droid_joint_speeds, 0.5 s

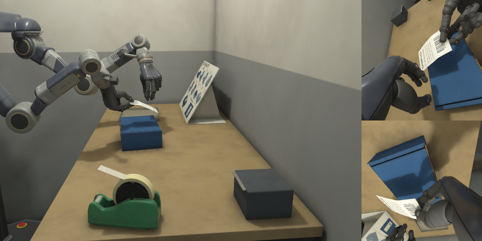R joints -22 46 6 78 26 -98 155, 582 77 164, 51 82 -27, -30 -13 -94, 0, tips 15 40 124, 23 50 125, 6 52 125, -11 42 56, -22 41 51. L joints 2 61 14 63 19 -106 -56, 617 198 166, -3 4 -100, -59 80 5, 24, tips 15 -28 124, 23 -66 126, 6 -66 126, -10 -40 66, -21 -39 59. Torso joints 529. Base. Camera 985 -1056 422, -17 95 -27, 98 18 -1

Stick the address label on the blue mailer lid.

[0.00, 0.01, 0.00, -0.01, 0.00, 0.00, -0.01, 1.00, 0.000, 0.000, 0.000, 0.000, 0.000, 0.000, 0.000, 0.000, 0.000, 0.000, 0.000, 0.000, 0.000, 0.000, 0.000, 0.01, 0.00, 0.00, 0.00, 0.00, 0.00, -0.01, 0.76, 0.000, 0.000, 0.000, 0.000, 0.000, 0.000, 0.000, 0.000, 0.000, 0.000, 0.000, 0.000, 0.000, 0.000, 0.000, 0.000, 0.000, -0.003, 0.002]
